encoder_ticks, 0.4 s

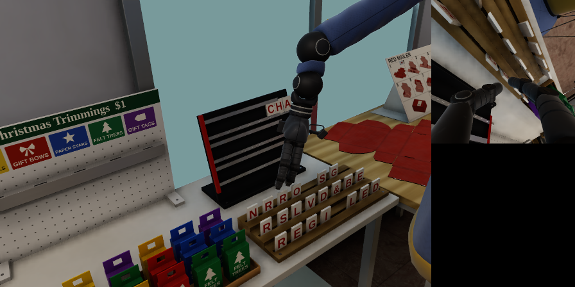R joints 86 54 -113 122 -50 -9 23, 594 -182 105, 4 33 -94, -63 74 23, 31, tips 0 -12 177, 15 19 178, -15 63 178. Torso joints 849. Camera 77 490 627, 69 -58 -43, -67 -74 -9
3031,2658,761,3436,1484,1941,2311,31,0,-12,177,15,19,178,-15,63,178,849

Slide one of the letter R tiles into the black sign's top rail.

3017,2655,760,3433,1495,1929,2303,30,0,-12,177,15,19,178,-15,63,178,849
